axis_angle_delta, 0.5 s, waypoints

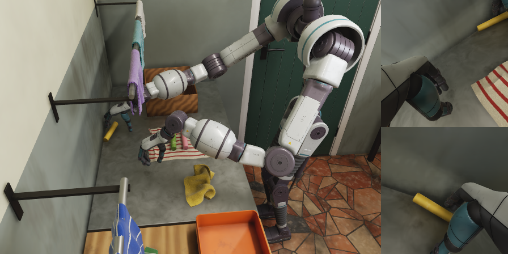R 924 -115 834, 10 -3 -99, 95 -29 10, 110, tips 21 -7 153, 30 124 155, 5 123 155. L 735 218 877, -1 0 -100, -100 -1 1, 29, tips 21 -33 153, 30 -83 154, 6 -83 154. Base. Camera 666 1351 1913, -7 -79 -60, -100 10 -1

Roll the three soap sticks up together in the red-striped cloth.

right position: 0.1 0.0 -0.4; gripper: 11.0; thumb: 0.0 0.0 0.0; index: 0.0 0.0 0.0; middle: 0.0 0.0 0.0
left position: 0.0 0.0 0.0; gripper: 3.0; thumb: 0.0 0.0 0.0; index: 0.0 -0.1 0.0; middle: 0.0 0.0 0.0
base: 0.0 0.0 0.0
